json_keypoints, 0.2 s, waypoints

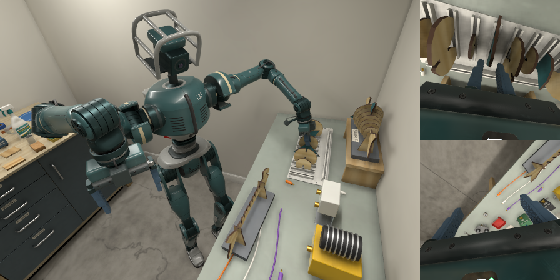R 474 -339 433, 0 0 -100, 12 99 0, 110. L 358 526 91, 23 13 -97, -49 87 0, 24. Base. Camera 879 -341 811, -71 40 -58, 55 82 -12
{"right": {"points": [473.6, -338.9, 553.2, 465.8, -403.4, 433.1, 481.9, -274.4, 433.2]}, "left": {"points": [330.7, 511.0, 206.6, 346.8, 545.4, 90.7, 368.6, 506.7, 90.7]}, "base": [0.0, 0.0, 0.000]}

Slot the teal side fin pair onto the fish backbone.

{"right": {"points": [474.0, -338.1, 553.1, 466.8, -402.9, 433.2, 481.3, -273.7, 433.1]}, "left": {"points": [329.2, 511.6, 189.3, 347.6, 541.9, 73.3, 364.9, 511.1, 73.4]}, "base": [0.1, 0.0, 0.000]}
